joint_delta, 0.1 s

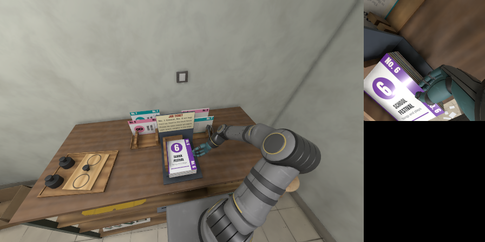R joints 67 34 50 117 10 53 64, 403 7 90, 0 95 -30, 0 -30 -95, 13, tips 13 27 104, 17 52 105, 3 52 105. Torso joints 576. Base. Camera 22 143 695, 73 -13 -67, -17 -99 0

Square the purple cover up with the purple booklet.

R507493498492498515497501t500500500i500499500m501501501 B500500500
